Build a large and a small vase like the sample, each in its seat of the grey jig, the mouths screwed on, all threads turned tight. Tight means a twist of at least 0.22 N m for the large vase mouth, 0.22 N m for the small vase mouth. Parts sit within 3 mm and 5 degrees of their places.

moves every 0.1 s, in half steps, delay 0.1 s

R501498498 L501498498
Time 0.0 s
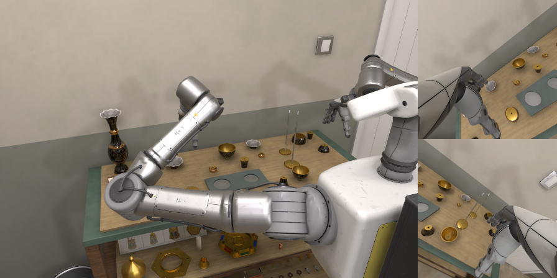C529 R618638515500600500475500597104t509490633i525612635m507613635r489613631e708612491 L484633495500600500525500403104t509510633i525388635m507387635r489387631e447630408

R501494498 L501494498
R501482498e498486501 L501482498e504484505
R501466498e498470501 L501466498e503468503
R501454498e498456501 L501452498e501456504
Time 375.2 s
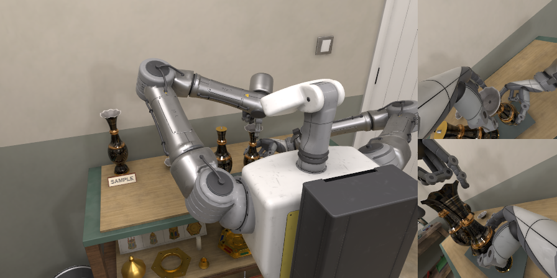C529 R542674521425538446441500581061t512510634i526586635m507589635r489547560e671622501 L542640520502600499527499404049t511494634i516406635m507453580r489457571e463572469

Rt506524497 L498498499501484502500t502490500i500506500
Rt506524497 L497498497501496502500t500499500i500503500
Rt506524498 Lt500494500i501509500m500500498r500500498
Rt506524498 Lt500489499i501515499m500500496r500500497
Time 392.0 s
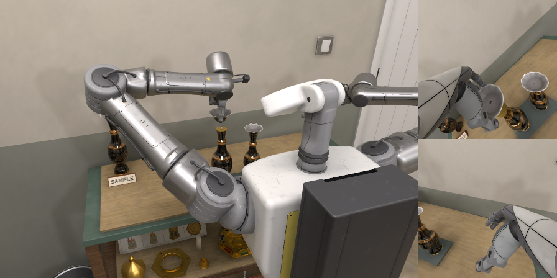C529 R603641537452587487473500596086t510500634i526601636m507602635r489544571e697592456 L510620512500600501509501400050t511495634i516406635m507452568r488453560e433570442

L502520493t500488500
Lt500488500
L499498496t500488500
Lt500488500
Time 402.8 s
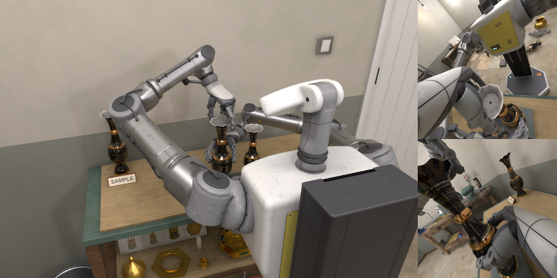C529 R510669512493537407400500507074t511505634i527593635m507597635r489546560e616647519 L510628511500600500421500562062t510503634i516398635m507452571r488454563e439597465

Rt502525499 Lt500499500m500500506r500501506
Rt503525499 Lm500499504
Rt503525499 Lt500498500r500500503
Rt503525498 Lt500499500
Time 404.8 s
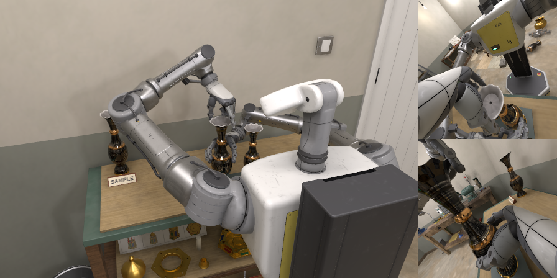C529 R510669512493537407400500507074t511505634i527593635m507597635r489546560e616647519 L510628510500600500421500562063t510503634i516395635m507453580r489456571e439597465

Rt503525499 L499498498500414500500e444480439
Rt503525499 L497498497500394500500
Rt503525498 L499496498502390499500
Rt503525498 L502498499501390498500e461450419
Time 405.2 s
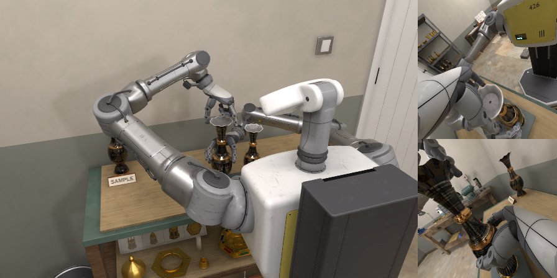C529 R510669512493537407400500507074t511505634i526593635m507597635r489546560e616647519 L510628510499600499401499513063t510503634i516395635m507453580r489456571e429593454

Rt503525499 L504498499503390497500
Rt503525499 L503498497504392499500
Rt503525499 L503498497504394499500
L504498499504396499500
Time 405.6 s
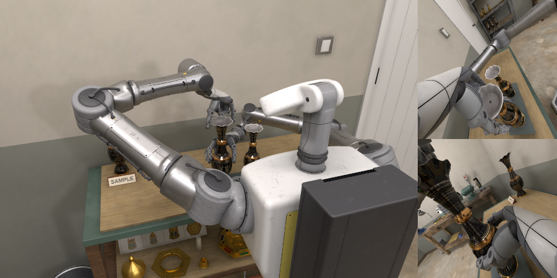C529 R510669512493537407400500507074t511505634i526593635m507597635r489546560e616647519 L510628510499600499423498437063t510503634i516395635m507453580r489456571e424581439

L504498501504392499500
L505498503502390499500e549456534
L503498503502390501500t500499500i500502500
L502498501502390501500t501495500i500506500
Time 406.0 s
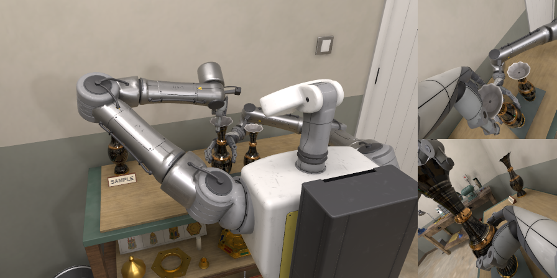C529 R510669512493537407400500507074t511505634i526593635m507597635r489546560e616647519 L510628511501600499492499400063t510503634i516395635m507453580r489456571e430572440

L502498501501396502500t501492500i500509500e592446554
L501496502501430504500t501490500i500510500
L502496499501468504500t502490500i500510500
Lt500499500i500502500
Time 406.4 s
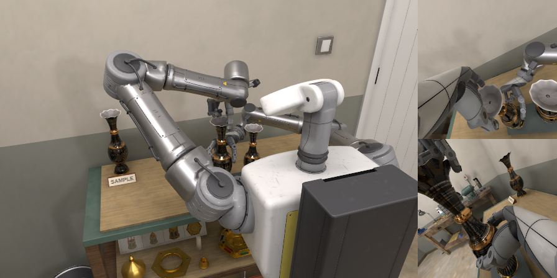C529 R510669512493537407400500507074t511505634i527593635m507598635r489546560e616647519 L510628511501600500558499418052t511496634i516404635m507453580r489456571e445562449

L499498498501498502500t500494501i501507501m500500499r500500499
L499498498t500489500i501513500m500500496r500500497
Lt501485500i501515500
L499498498500504500500t500486500m500500497r500500497
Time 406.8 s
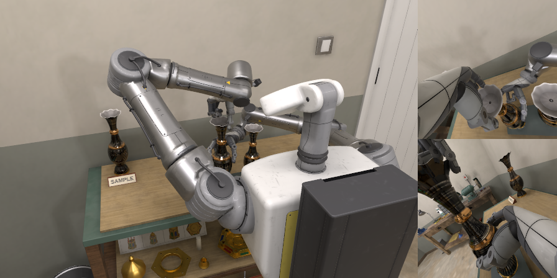C529 R510669512493537407400500507074t511505634i527593635m507597635r489546560e616647519 L510628511500600500561500421049t511494634i517405635m507453579r489456570e447561450

L499500498500540500500t500485500i500515500m500500497r500500497
L501500498500584500500t500485500m500500497r500500497
L498502494500604500500t501485500m500500497r500500497
L498502494499608498500t500485500m500500497r500499497e422554449
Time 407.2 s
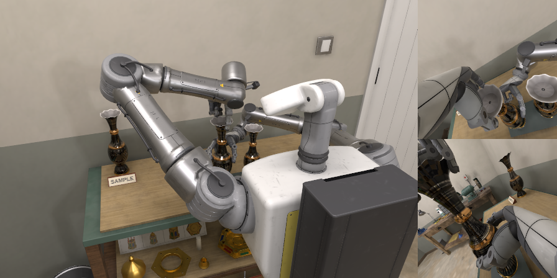C529 R510669512493537407400500507074t511505634i527593635m507598635r489546560e616647519 L511628511500600499535500406048t511494634i516406635m507453574r489456566e439566447

L499500496499610498500t500486500m500500497r500499497
L499500498501610498500t500486500m500500497r500499497
L498500499501606498500t500486500m500500497r500499498
L498500499501604496500t500486500m500499497r500499498
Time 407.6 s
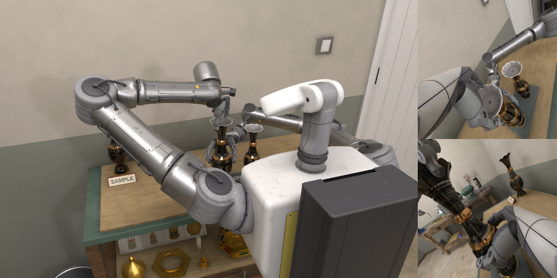C529 R510669512493537407400500507074t511505634i527593635m507597635r489546560e616647519 L510628511498600500447499415048t511493634i516406635m507453570r489455562e424578437

L500500500499606496500t500486500r500499499
L500500500499606498500t500486500r500499499
L500500500499608498500t500486500e527554574
L500500500498610499500t500486500
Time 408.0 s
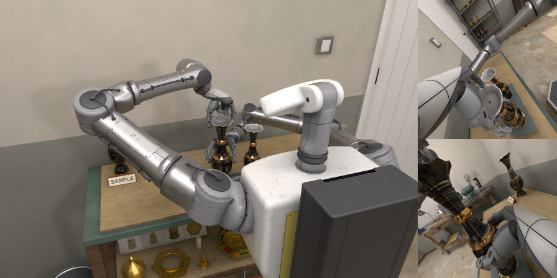C529 R510669512493537407400500507074t511505634i527593635m507597635r489546560e616647519 L510628510499600501405499468048t511494634i516407635m507452568r489454560e424586443

L500500500498610499500t500485500
L500500500498606499500t500488500i501512500e568534589
L502500499498576501500t500495500i500505500
L504498499498536501500t500501500i500500501
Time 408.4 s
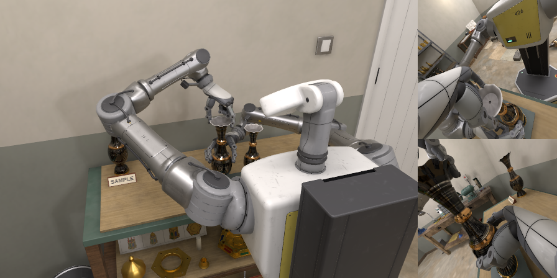C529 R510669512493537407400500507074t511505634i527593635m507597635r489546560e616647519 L509628511501600501415500552049t511494634i516406635m507452568r489454560e437596462

L501498498498514501500i500499500
hold
L501498498499468502500t500500501i500500499
L503498497499422502500t500502500i500498500e452480445
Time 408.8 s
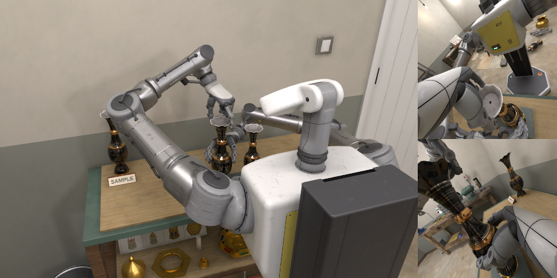C529 R510669512493537407400500507074t511505634i527593635m507597635r489546560e616647519 L509628511501600501421500561052t511496634i516404635m507452568r489454560e438596464

L499498496500398500500t499505500i499492500m500501503r500501502
L499496496501392498500t499508499i500488500m500501506r500501506e444462416
L501498498501392498500t499508500i500493500m500500506r500501507
L504498499502392499500t499503500i500498500m500500507r500501506
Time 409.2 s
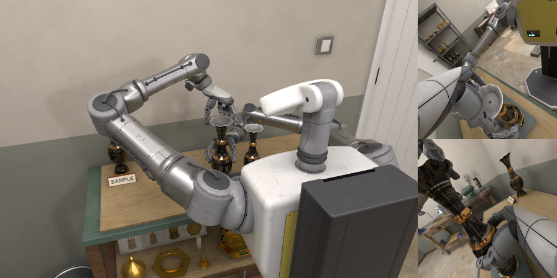C529 R510669512493537407400500507074t511505634i527593635m507597635r489546560e616647519 L510628510499600499400499498061t510502634i516396635m507453571r489455562e427590450

L504498499504394499500t500498500i500502500m500500506r500501505e489442437
L504498499504394499500m500501505r500501504
L503498497503396497500r500501503
L504498499504394499500
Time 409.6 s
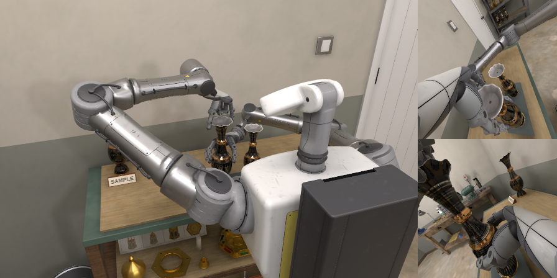C529 R510669512493537407400500507074t511505634i527593635m507597635r489546560e616647519 L510628510499600498439498421063t510503634i516395635m507453579r489456570e425575436

L502500501502392501500m500500501
L505500503502392501500t500499500i500502500e562452543
L504498501502392501500t501496500i500505500
L502498501502392501500t501493500i500508500e592446554
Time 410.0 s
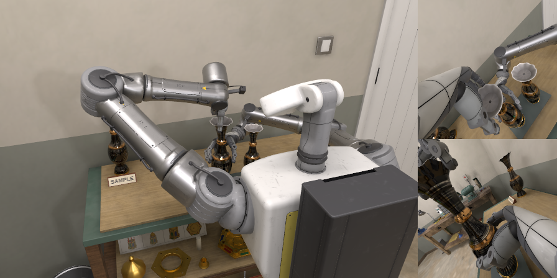C529 R510669512493537407400500507074t511505634i527593635m507597635r489546560e616647519 L510628511501600499505499400062t510503634i516396635m507453580r489457571e433569441

L501498502501422504500t502490500i500510500
L500498500501462504500t502490500i500510500
Lt500499500i500502500
Lt500495501i500506501m500500499r500500499
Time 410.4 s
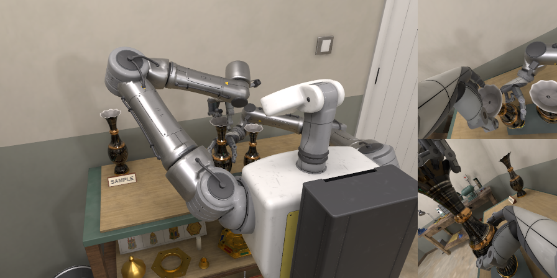C529 R510669512493537407400500507074t511505634i527593635m507598635r489546560e616647519 L510628511501600500557500418049t511494634i516405635m507453580r489457571e446560448

Lt500489500i500512500m500500496r500500497
Lt501485500i501515500
Lt500486500m500500496r500500497
L501500498500530500500t500485500i500515500m500500497r500500497
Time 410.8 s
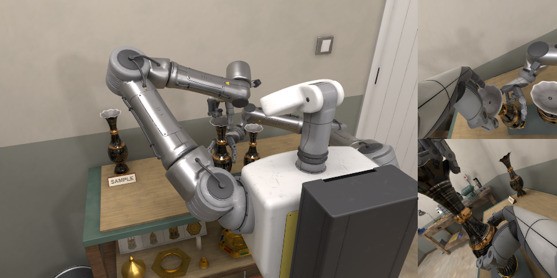C529 R510669512493537407400500507074t511505634i527593635m507598635r489546560e616647519 L510628511500600500558500419048t511494634i517406635m507453577r489456569e447560448

L501500496500574500500t500485500m500500497r500500497
L496500495500598500500t501485500i501515500m500500497r500500497e415552455
L497502497499606498500t500485500m500500497r500499497
L499502496499606498500t500486500m500500497r500499497
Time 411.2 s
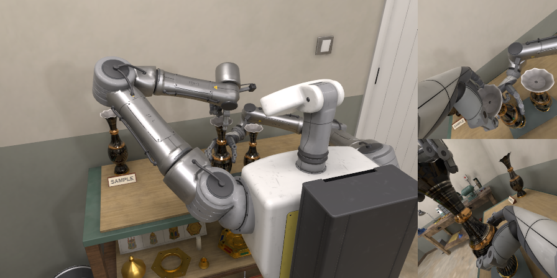C529 R509669512493537407400500507074t511505634i527593635m507597635r489546560e616647519 L510628511499600499507499400047t511493634i516406635m507453573r489456565e432569441

L499500496501606498500t500486500m500500497r500499497e449544464
L499500498501604498500t500486500m500499497
L498500499499602498500t500486500r500499498
L498500501499602496500t500486500
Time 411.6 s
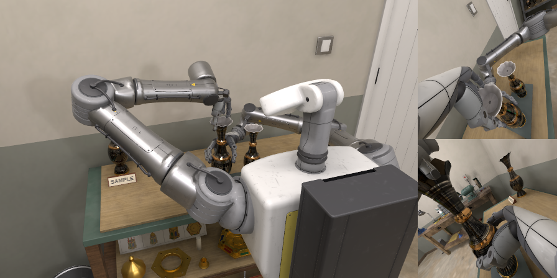C529 R510669512493537407400500507074t511505634i527593635m507597635r489546560e616647519 L510628510498600500442499419047t511493634i517406635m507453569r489455562e425575436

L500500500499604496500t500486500m500499499r500498499
L500500500498606499500t500486500
L500500500498606499500t500486500e538552585
L502500499498606499500t500485500
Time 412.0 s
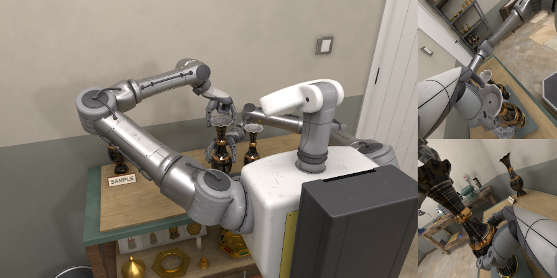C529 R509669512493537407400500507074t511505634i527593635m507597635r489546560e616647519 L510628510499600501402499483048t511493634i517407635m507451568r489453560e425587446

L502500499498606501500t500486500i500514500
L502500499496582501500t500493500i500506500e556526568
L502498499496542501500t500499500i500499500
L501498498498516501500t500501500
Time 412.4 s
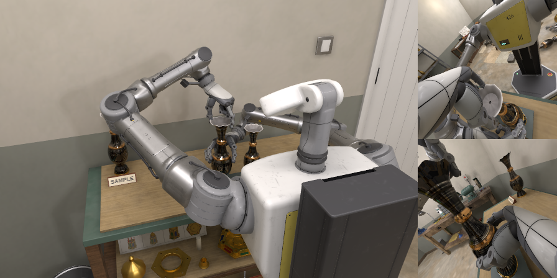C529 R510669512493537407400500507074t511505634i527593635m507597635r489546560e616647519 L509628511500600501414500552049t511494634i517407635m507451568r489453560e436594461

L501498498498508501500i500499500
L501498498498476501500
L502498499500430500500t500501500i500499500e458482452
L501498496500402500500t499504500i500494500m500500501r500501501
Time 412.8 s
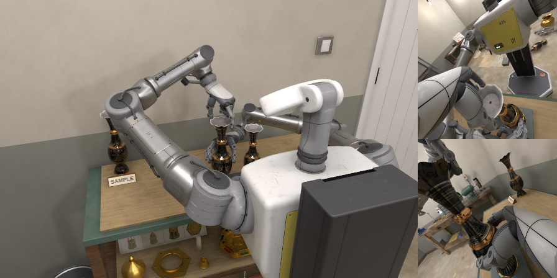C529 R510669512493537407400500507074t511505634i527593635m507598635r489546560e616647519 L510628511500600500415500552053t511496634i517405635m507451568r489453560e436594462

L501496496500392500500t499509500i500489500m500501506r500502505
L501498498502390499500t499509500r500503507e458450416
L502498499503392497500t499504500i499496500m500500506r500503507
L503498497503394497500t500498500i499501500m500500506r500501506
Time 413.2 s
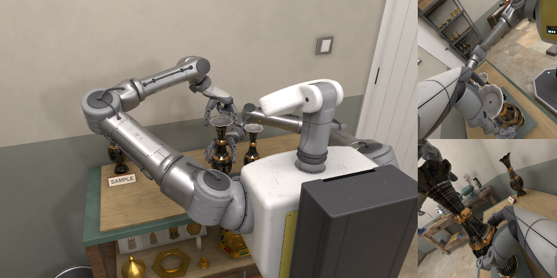C529 R510669512493537407400500507074t511505634i527593635m507597635r489546560e616647519 L510628511498600499402498478066t510505634i517394635m507452572r489455565e426585445

L503498497501396498500m500500506
L504498499502396499500i500501500m500501504e517450479
L504500499502394499500r500500501
L504500499502392501500m500500501
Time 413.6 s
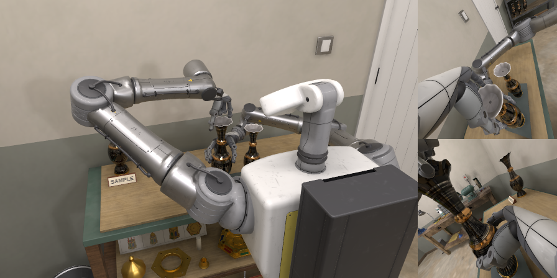C529 R510669512493537407400500507074t511505634i527593635m507597635r489546560e616647519 L510628511500600498455498411063t510503634i516395635m507453579r489456571e428571436

L502498501502392501500
L503498503502392501500t500497500i500503500e580446550
L502498501502392501500t501494500i500507500
L502498499501414504500t501491500i500509500
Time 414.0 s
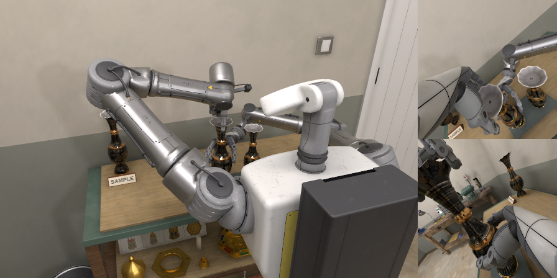C529 R509669512493537407400500507074t511505634i527593635m507597635r489546560e616647519 L510628511501600499524499403062t510502634i516396636m507453580r489457571e438564442

L500498500501454504500t502490500i500510500
L500498500501482504500t502490500i500504500
Lt500498500i500503500
L499498498t500493501i501508501m500500497r500500497
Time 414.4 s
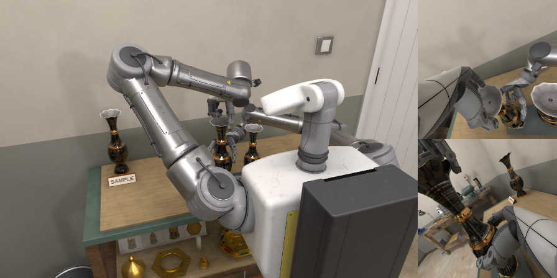C529 R510669512493537407400500507074t511505634i527593635m507598635r489546560e616647519 L510628511500600500561500421050t511494634i516404635m507453580r489457571e449558448

Lt500488500i501514500
Lt500487500m500500496r500500497
L499500498500524500500t500485500i500514500m500500497r500500497
L501500498500566500500t500485500m500500497r500500497e440532471
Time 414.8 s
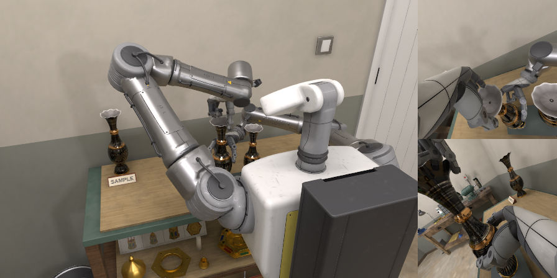C529 R510669512493537407400500507074t511505634i527593635m507598635r489546560e616647519 L510628511500600500561500421048t511493634i517406635m507453577r489457568e449558448

L499502496499596498500t500485500m500500497r500500497
L498502494499606498500t500486500m500500497r500499497
L499500496501606498500t500486499i501514500m500500497r500499497e428552456
L499502498501606498500t500486499m500500497r500499497
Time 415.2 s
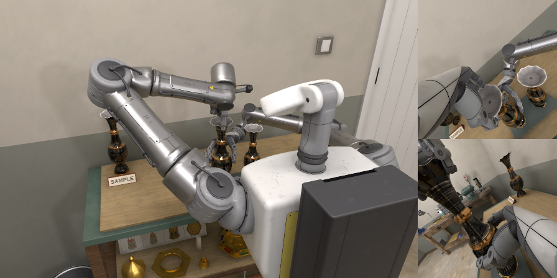C529 R509669512493537407400500507074t511505634i527593635m507597635r489546560e616647519 L510628511499600499504499400048t511493634i516405635m507452573r489456564e434567440

L499500498499604498500t500486500m500500497
L498500499499602498500t500486500m500500497r500499498e470554504
L500500500499602498500t500486500m500499498
L500500500499604498500t500486500r500498499
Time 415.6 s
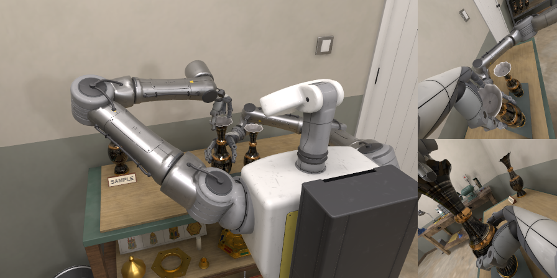C529 R510669512493537407400500507074t511505634i527593635m507598635r489546560e616647519 L510628510498600500433499426048t511493634i516406635m507452569r489455561e425576436

L500500500498606499500t500486500m500499499
L500500500497606497500t500486500
L502500499498606499500t500486500
L501500498498606499500t500486500
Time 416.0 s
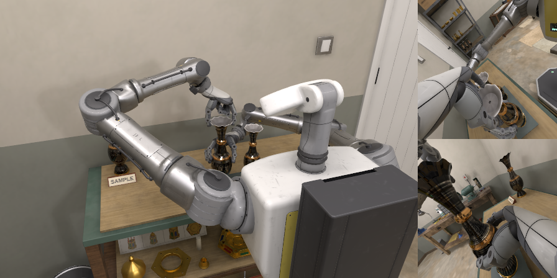C529 R510669512493537407400500507074t511505634i527593635m507598635r489546560e616647519 L509628511499600501400499495048t511493634i517406635m507451568r489453560e427588448

L502500499496588499500t500492500i500507500e561528577
Rt505525499i497487500 L502500499496550501500t500499500i500501500
Rt505525499 L503498497499520502500t500501500i500499500
Rt505525499 L501498498498510501500i500499500
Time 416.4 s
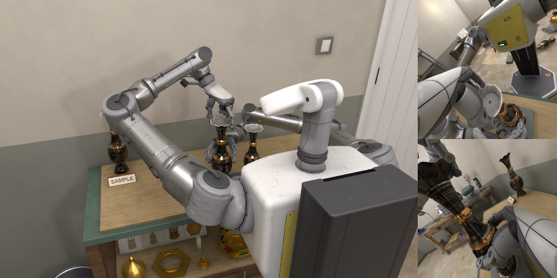C529 R510669512493537407400500507074t511505634i526593635m507598635r489546560e616647519 L509629511501600501415500552049t511494634i517406635m507451567r489453560e436595461

Rt505525498 L501498498498486501500i500499500
L504498499498440501500t500500501i500499500
L501498498500406500500t499503500i500496500e448470431
L501498496500394500500t499507500i500492500m500501505r500502505
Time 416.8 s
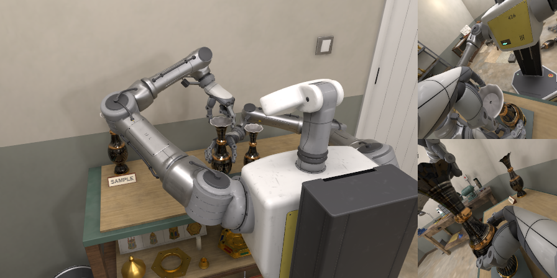C529 R510669512493537407400500507074t511506634i526594636m507598635r489546560e616647519 L510628511500600500407500538053t511496634i517404635m507451567r489453560e433594459

L501496496502390499500t499509499i500492500m500502508r500503507
L501498498502390499500t499506500m500501509r500503507e472442421
L503498497503392497500t500501500m500500507r500501506
L504498499503396497500t500498500m500500505
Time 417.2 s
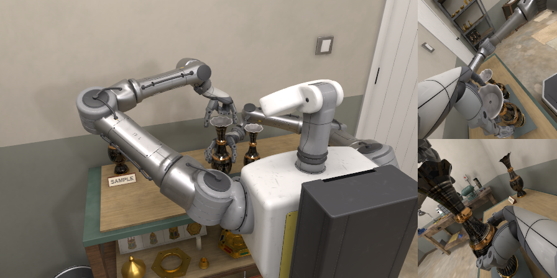C529 R510669512493537407400500507074t511505634i526594636m507598635r489546560e616647519 L510628511498600499413498450066t509506634i517395635m507453576r489456568e424579438

L504498499502396499500r500500503
L504500499502394499500
L504500501504392501500
L504498501502392501500e561452541
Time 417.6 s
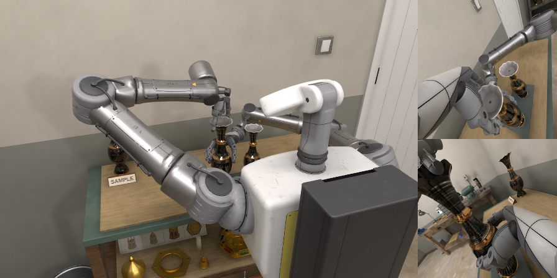C529 R510669512493537407400500507074t511505634i526594636m507598635r489546560e616647519 L510628511500600499474499403063t510503634i517395635m507453580r489457571e430571438

L502498501502392501500t500497500i499503500
L502498501501392502500t501493500i499507500
L501498502501408504500t502491500i500510500e588454548
L500498500501446504500t501490500i500510500
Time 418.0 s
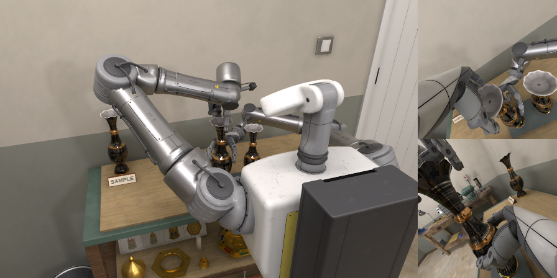C529 R510669512493537407400500507074t511505634i526594636m507598635r489546560e616647519 L510628511502600499543499410058t510500634i516398635m507453580r489457571e442563446

L499498498501478504500t501490500i500510500
Lt500496500i500504500
Lt500491501i501509501m500500497r500500497
Lt500486500i501514500
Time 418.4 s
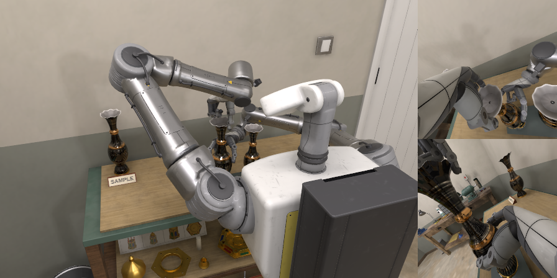C529 R510669512493537407400500507074t511506634i526594636m507598635r489546560e616647519 L510628511500600500564500423049t511494634i516405635m507453580r489457571e449558449

L499498498500500500500t500486500m500500496r500500497
L499500498500516500500t500484500i500515500m500500497r500500497
L501500498500558500500t500484500m500500497r500500497
L501502496500594500500t500484500m500500497r500500497e417548461
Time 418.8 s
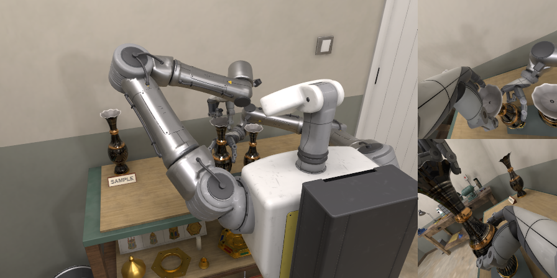C529 R510669512493537407400500507074t511506634i526594636m507598635r489546560e616647519 L510628511500600500560500420048t511493634i517406635m507453576r489457567e448559448

L498502494499608498500t500485500m500500497r500499497
L499502496501610498500t500485499m500500497r500499497
L499502498501610498500t500485499m500500497r500499497e436550457
L499500498499606498500t500485499m500500497
